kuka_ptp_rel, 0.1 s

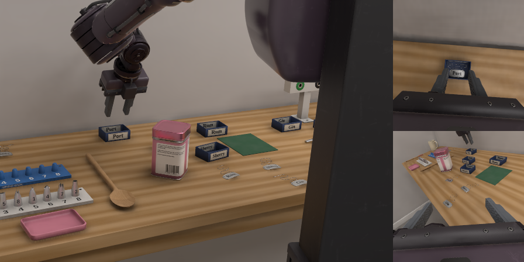R joints 46 73 -99 93 -1 43 -131, 403 -217 102, 23 89 -39, 94 -31 -14, 110. L joints 45 30 -43 56 -48 -47 -89, 670 302 79, 40 13 -91, 31 -95 0, 40. Torso joints 860. Camera -937 428 622, 92 -19 -34, -18 -98 6

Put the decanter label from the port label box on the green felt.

L: PTP_REL {A1 0.15, A2 -0.33, A3 -0.34, A4 -0.87, A5 0.66, A6 0.42, A7 -0.51}
